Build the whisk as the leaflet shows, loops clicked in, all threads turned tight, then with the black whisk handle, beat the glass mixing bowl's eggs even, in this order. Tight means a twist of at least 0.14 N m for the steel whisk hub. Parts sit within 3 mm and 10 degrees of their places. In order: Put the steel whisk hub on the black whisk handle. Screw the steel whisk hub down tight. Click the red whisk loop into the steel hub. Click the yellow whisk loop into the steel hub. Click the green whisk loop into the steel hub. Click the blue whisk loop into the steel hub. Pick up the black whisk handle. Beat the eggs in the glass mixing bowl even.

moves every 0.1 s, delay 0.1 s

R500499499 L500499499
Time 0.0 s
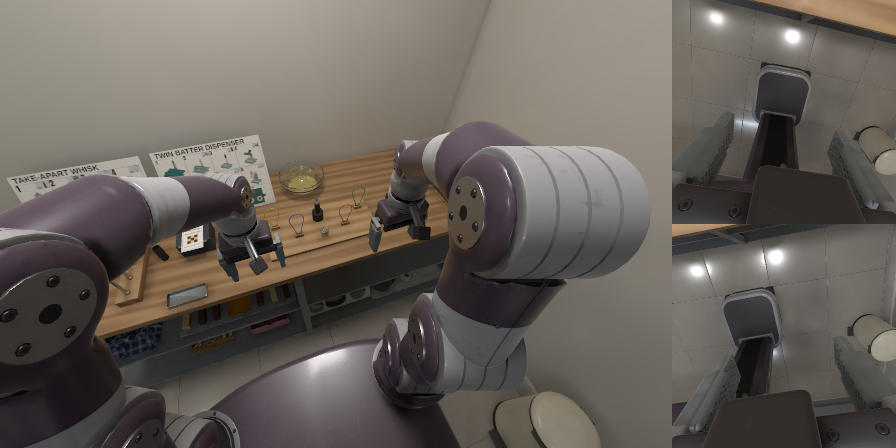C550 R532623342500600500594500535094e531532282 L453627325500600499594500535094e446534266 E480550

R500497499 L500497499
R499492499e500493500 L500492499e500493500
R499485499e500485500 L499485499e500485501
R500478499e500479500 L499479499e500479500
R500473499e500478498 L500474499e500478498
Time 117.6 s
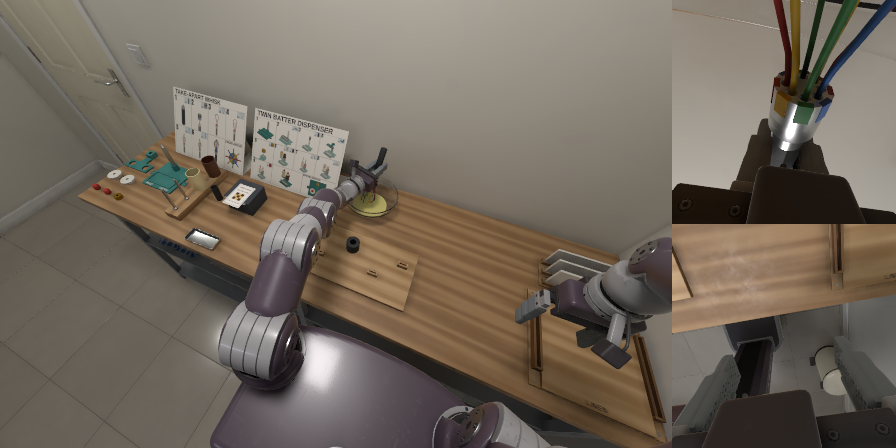C552 R599624287500600500591500459094e555534243 L544655445570493571429500570024e489619348 E524552

L501497456
L475498467
L460499489
L462500517
L475499536
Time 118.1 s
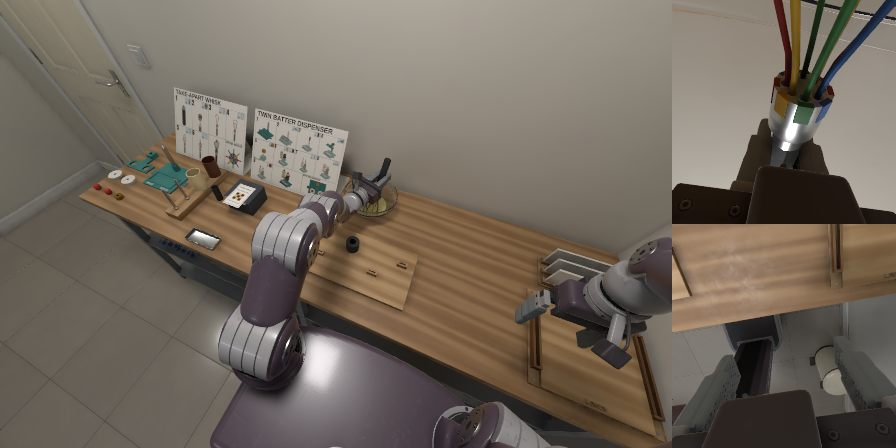C552 R599624287500600500591500459094e555534244 L537654433569493572428500570024e484610346 E524552

L488499528
L495499510
hold
hold
hold
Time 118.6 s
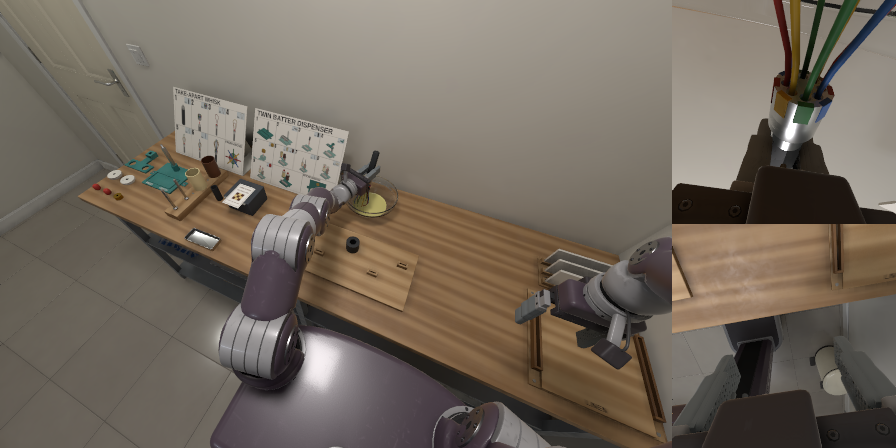C552 R598624287500600500591500459094e555534243 L532654442570493571428501570024e481614348 E524552

hold
L518499511
L535499518
L541499502
L536499478
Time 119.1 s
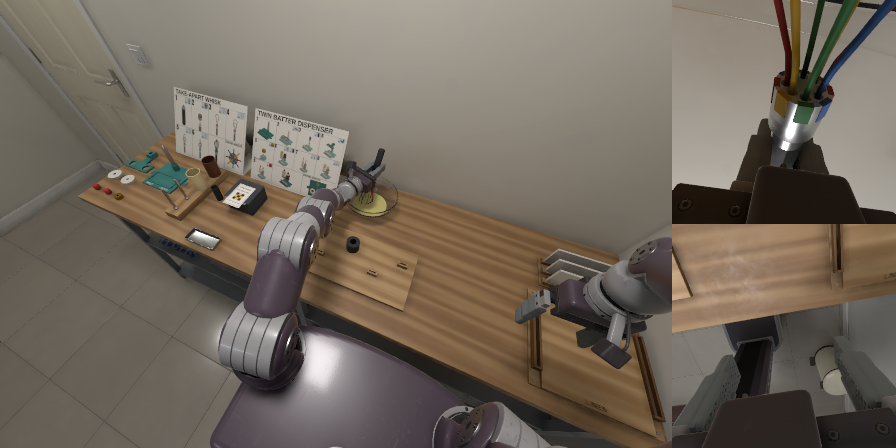C552 R599624287500600500591500459094e556534244 L542654446570493571429500570024e488620349 E524552

L514498460
L489497457
L467497475
L457499500
L468500527
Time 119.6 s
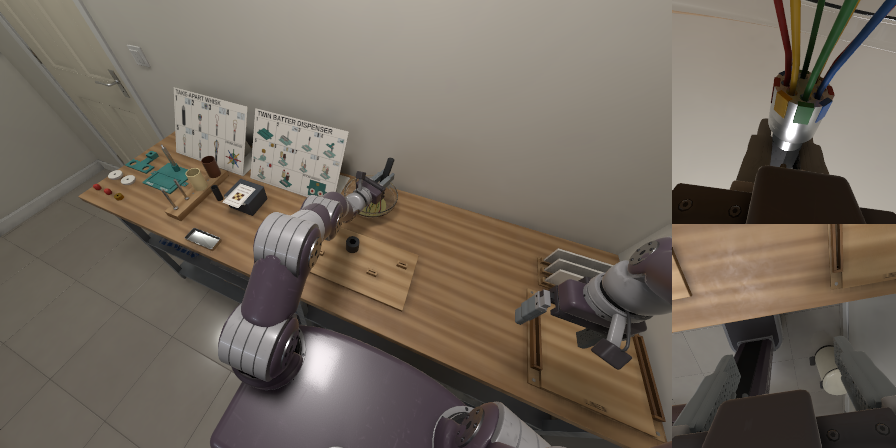C552 R598624287500600500591500459094e555534244 L542654432569494572428500569024e487609343 E524552

L489500542
L515500536
L534498519
L539497491
L530497467
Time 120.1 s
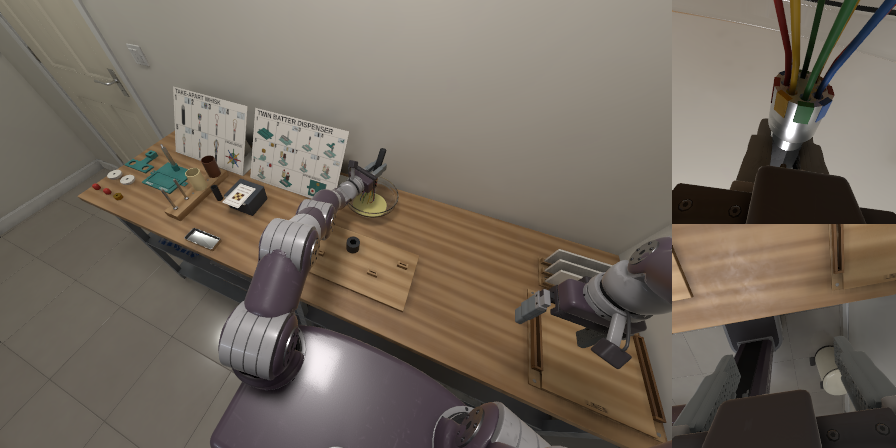C552 R599624287500600500591500459094e556534243 L541655446570493571429500570024e486620348 E524552

Re501501501 L504497458e506470485
L479498463
L462499486
L460500511
L477500533
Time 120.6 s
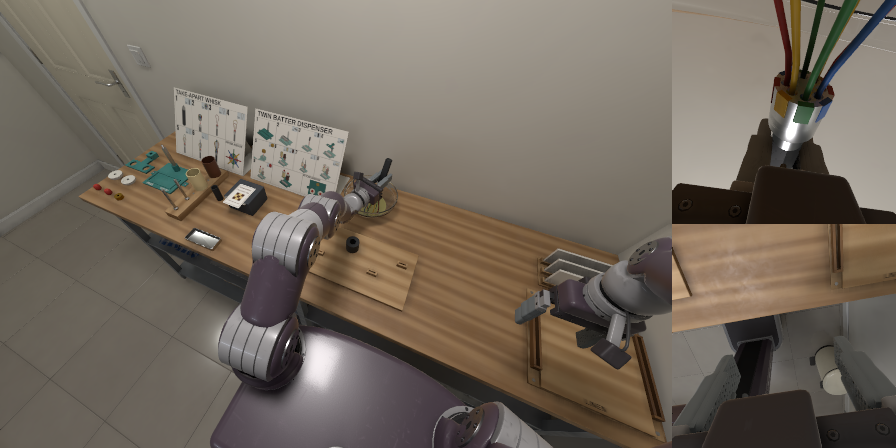C552 R598624287500600500591500459094e555535244 L540654432569493572428500569024e486609344 E524552

L499500542
L524499530
L539498508
L536496480
L521497461
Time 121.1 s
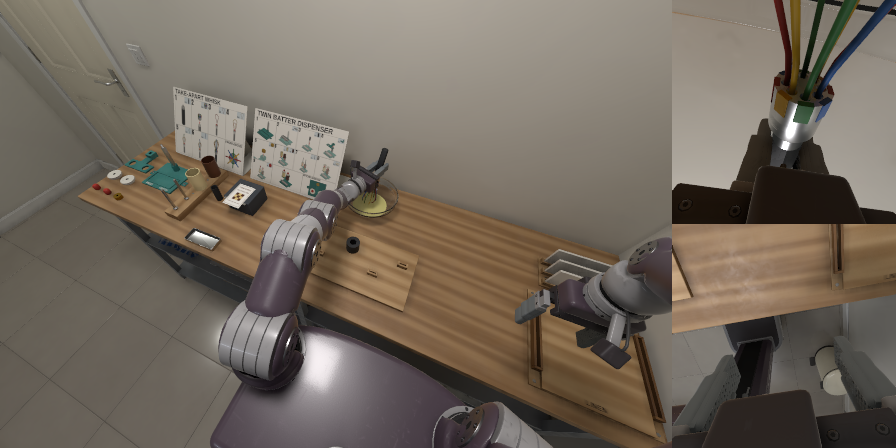C552 R598624287500600500591500459094e555535243 L545655445570493571429500570024e489619347 E524552

L494497458
L471498469
L461499496
L464500522
L485500538
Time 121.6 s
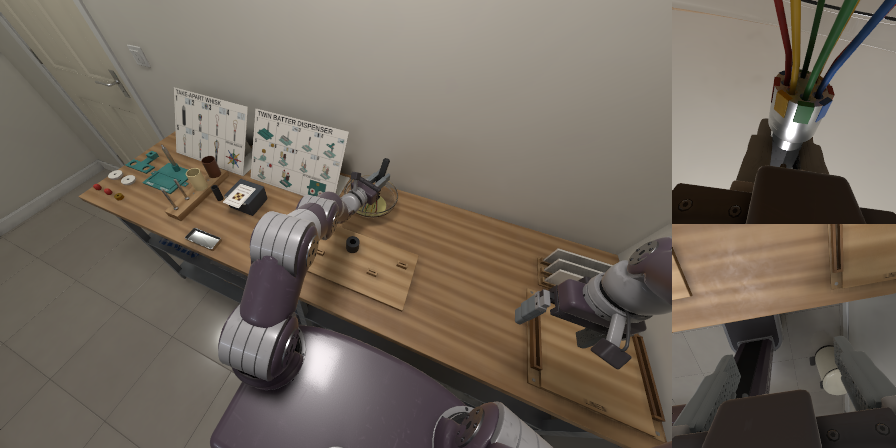C552 R599624287500600500591500459094e556535244 L536654434570493571428500570024e483612346 E524552

L510499539
L532498522
L542498498
L531497471
L511498456
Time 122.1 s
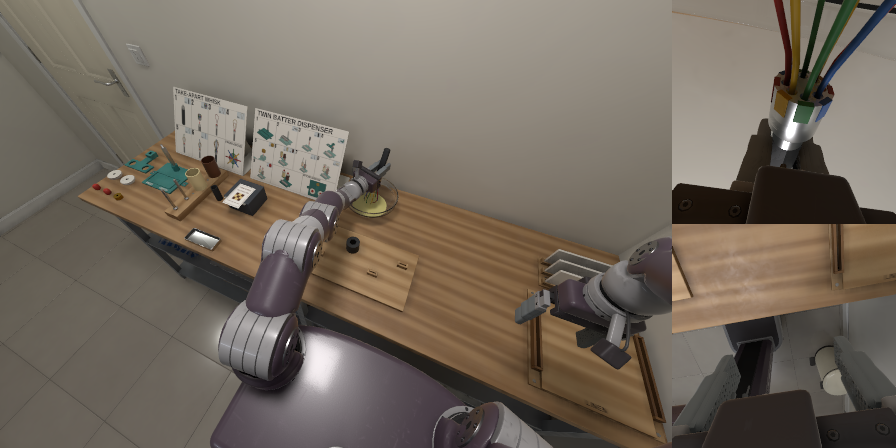C552 R599624287500600500591500459094e555535243 L545655445570493571429500570024e488621348 E524552

L484497461
L464498479
L460499507
L470499530
L496500540
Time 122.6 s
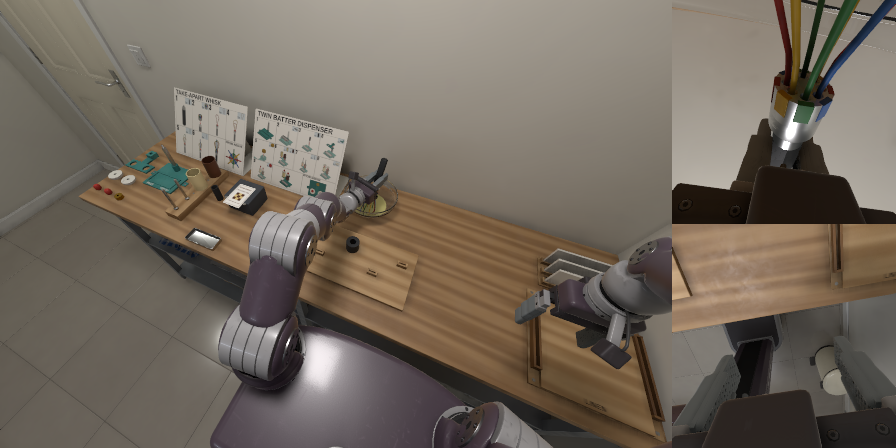C552 R599624287500600500591500459094e555535244 L537654434570493572428500570024e484611344 E524552

L520499535
L536498512
L540497486
L524497464
L500497456
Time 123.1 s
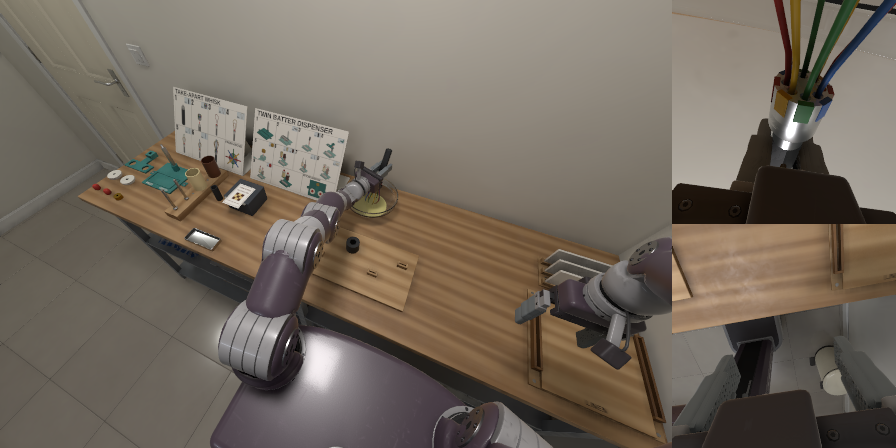C552 R598624287500600500591500459094e555535243 L548655442570493572428500570024e490617345 E524552

L475498468
L460499489
L463500517
L475500535
L488500528
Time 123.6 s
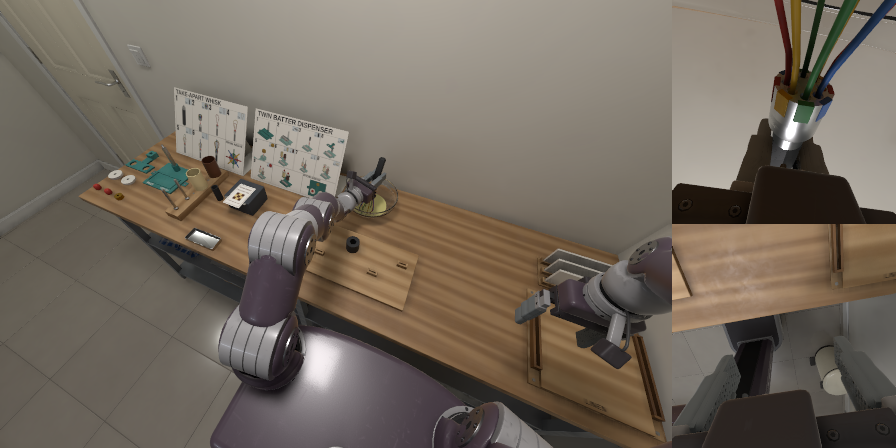C552 R599624287500600500591500459094e556535244 L536654435570493571428500570024e483612344 E524552

L495499510
L498497499
hold
hold
hold
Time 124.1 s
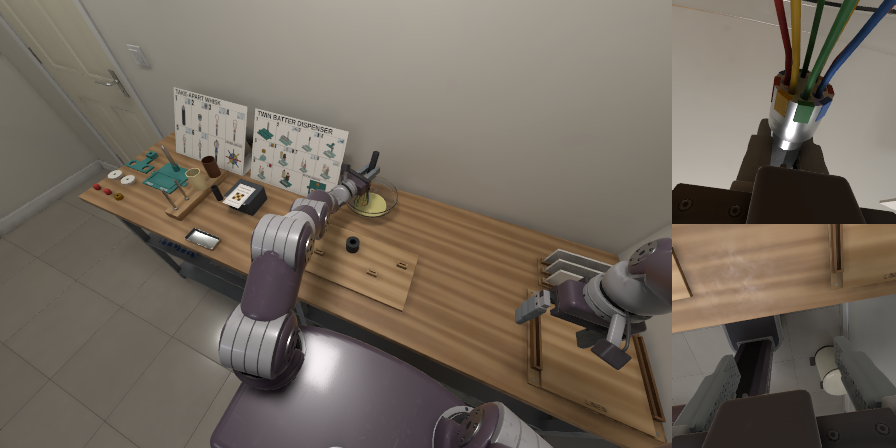C552 R599624287500600500591500459094e555535244 L532654442570493571428500570024e481616347 E524552

L500500501
hold
hold
hold
L507490496
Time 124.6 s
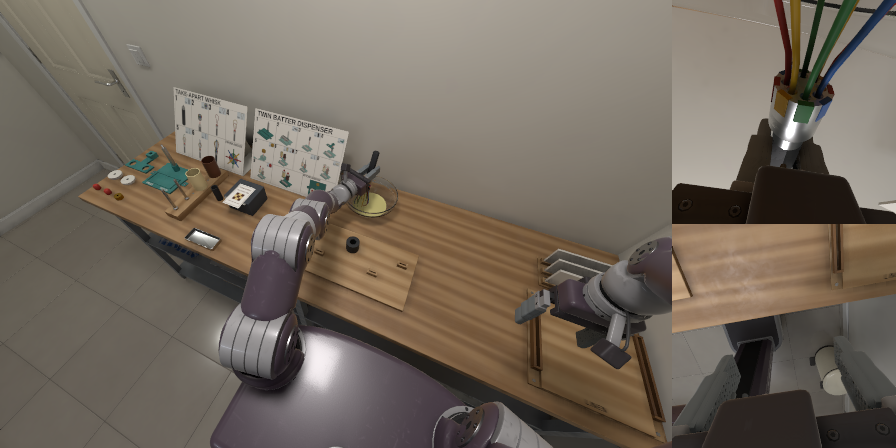C552 R599624287500600500591500459094e555535244 L532655442570493571428501570024e481616347 E524552

L514481493
L517474492
L516470493
L513460494501500501500
L507452494
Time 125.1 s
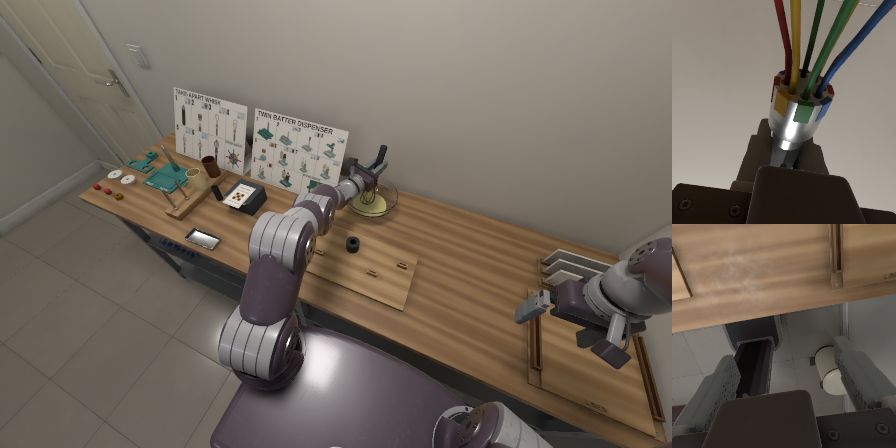C552 R599624287500600500591500459094e555535244 L539644439569493572428500570024e485604343 E524552

L500449486
L494452476
L489462463
L485474453
L483484449
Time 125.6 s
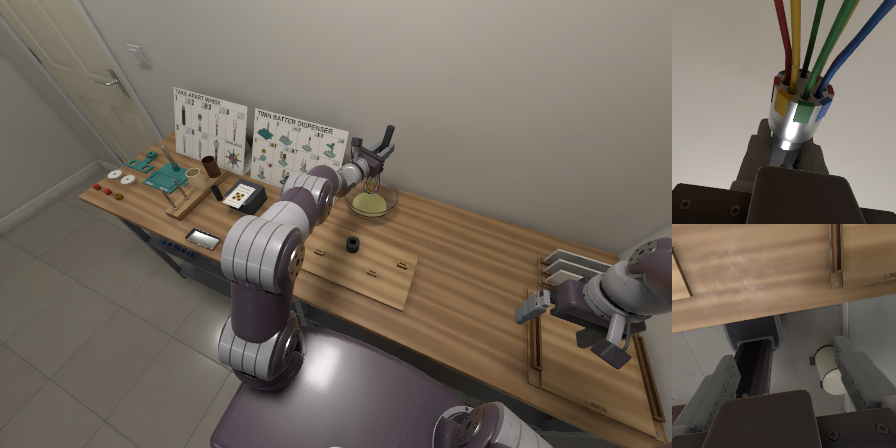C552 R599624287500600500591500459094e555535244 L538622429569494572428499569024e483585334 E524552

L484488452
L488491463
L493494475
L497497488
L499499496
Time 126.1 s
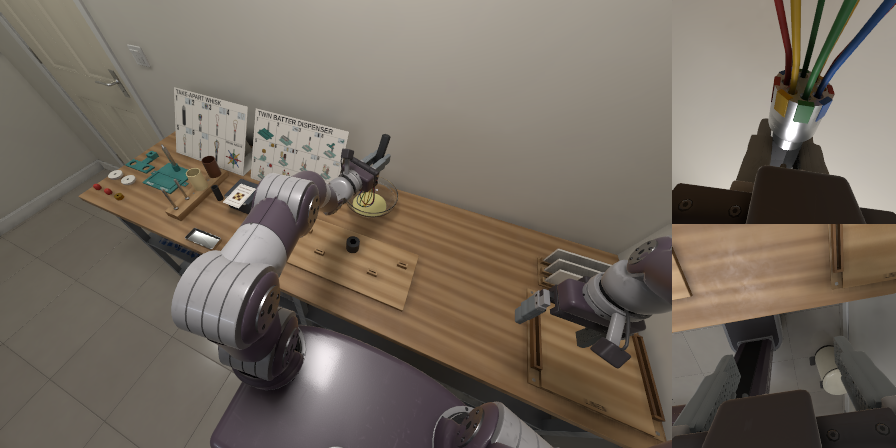C552 R599624288500600500591500459094e556535245 L531617408569493572428499569024e478573319 E524552

hold
hold
hold
hold
L499498498
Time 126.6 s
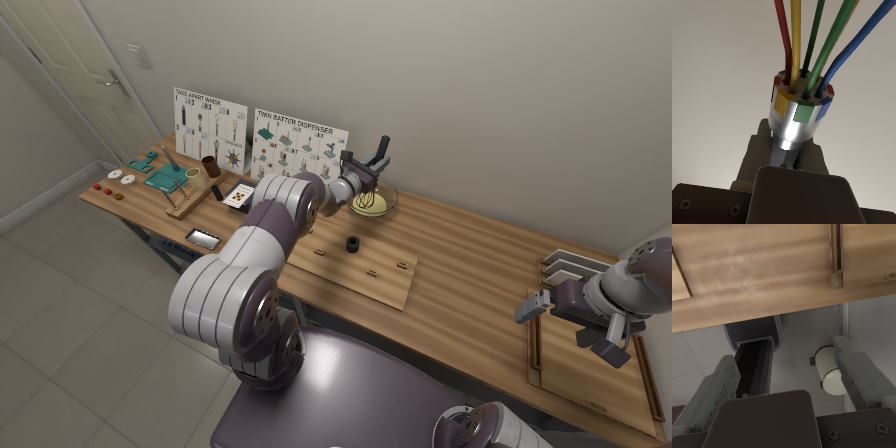C552 R599624287500600500591500459094e556535244 L531617407569493572428499570024e478573318 E524552

L499498498
L499498498
hold
hold
hold
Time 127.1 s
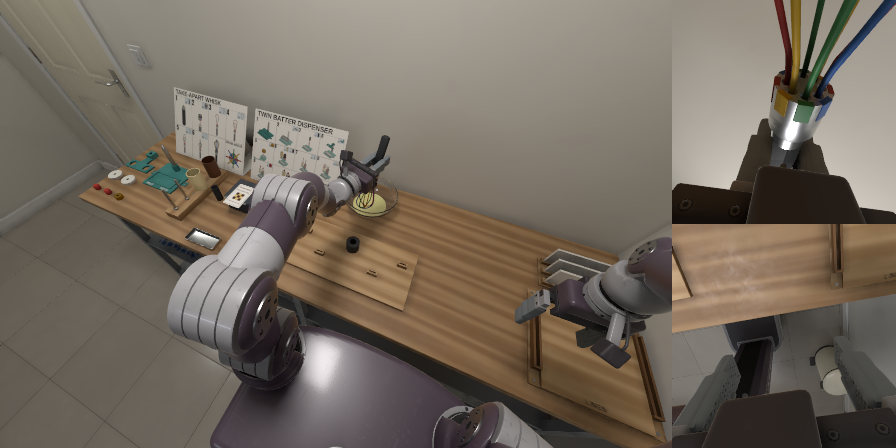C552 R599624287500600500591500459094e556535244 L531616407569493572428499570024e477572318 E524552

B496500500
B483500500
B468500500
B457500500
B457500500
